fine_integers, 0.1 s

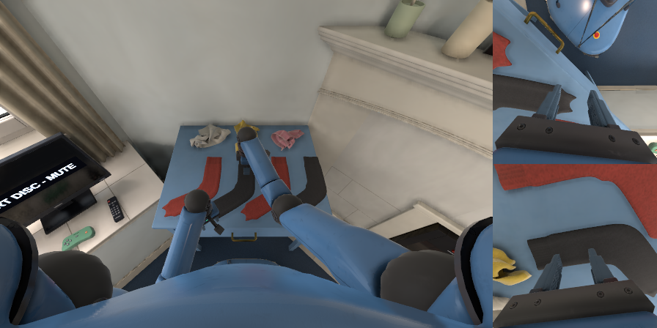R 581 -1 230, 0 0 -100, -100 -1 0, 51. L 314 151 228, 0 0 -100, -56 83 0, 51. Base. Head 0 56. Camera 97 0 980, 56 0 -83, 0 -100 0
58105,-143,23028,-22282,22143,6,5101,31385,15134,22782,-9260,29993,49,5096,0,0,0,-1,9810

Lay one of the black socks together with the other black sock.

58334,-119,22851,-22298,22162,39,5101,31619,15156,22687,-9268,30023,57,5096,2070,244,1,0,9818
